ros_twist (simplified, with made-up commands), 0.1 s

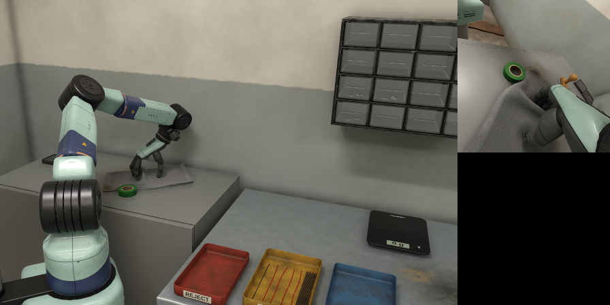R 313 477 19, 1 0 -100, -99 16 -1, 59, tips 15 14 124, 21 87 125, 4 88 125, -12 85 121, -27 84 111. Camera -25 -921 624, 40 85 -34, 91 -42 2

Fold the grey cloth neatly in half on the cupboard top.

twist: {linear: {x: 0.000, y: 0.000, z: 0.000}, angular: {x: 0.00, y: 0.00, z: 0.00}}
gripper: {position: 0.056}
thumb: {thumb_x: 0.000, thumb_y: 0.000, thumb_z: 0.000}
index: {index_x: 0.000, index_y: -0.012, index_z: -0.005}
middle: {middle_x: 0.000, middle_y: -0.022, middle_z: -0.001}
ring: {ring_x: 0.000, ring_y: -0.022, ring_z: 0.000}
little: {little_x: -0.008, little_y: -0.017, little_z: 0.000}
